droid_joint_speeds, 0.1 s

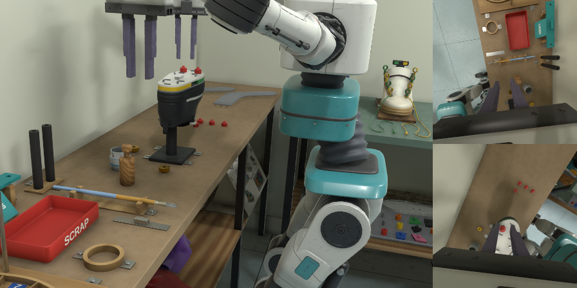R joints 117 25 -98 90 -66 94 135, 455 -95 269, 0 -1 -100, -94 -33 0, 29. L joints 130 67 -105 103 110 -108 -53, 396 363 296, 0 0 -100, 100 0 0, 30. Torso joints 346. Base. Camera -19 1282 485, 24 -91 -32, -96 -27 4

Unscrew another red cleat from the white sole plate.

[-0.02, -0.03, 0.01, -0.01, 0.02, -0.05, 0.21, 0.77, 0.00, 0.00, 0.00, 0.00, 0.00, 0.00, 0.00, 0.77, 0.000, 0.000, 0.000, 0.00]
